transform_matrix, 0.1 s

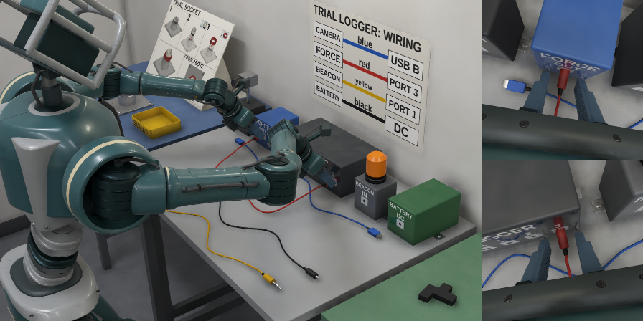R 654 -83 56, 60 -2 -80, -4 -100 0, 35. L 655 243 59, 59 3 -80, 4 -100 0, 35. Base. Camera -324 -1303 1006, 45 75 -49, 84 -54 -6
right matrix: 0.801 -0.044 0.597 0.654 -0.037 -0.999 -0.024 -0.083 0.597 -0.003 -0.802 0.056; gripper: 0.035
left matrix: 0.804 0.039 0.593 0.655 0.029 -0.999 0.026 0.243 0.594 -0.004 -0.805 0.059; gripper: 0.035
base: 0.000 0.000 0.000

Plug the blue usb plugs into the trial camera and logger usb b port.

right matrix: 0.790 -0.174 0.589 0.642 -0.141 -0.985 -0.102 -0.090 0.597 -0.003 -0.802 0.076; gripper: 0.075
left matrix: 0.792 0.178 0.584 0.643 0.141 -0.984 0.109 0.245 0.594 -0.004 -0.805 0.084; gripper: 0.075
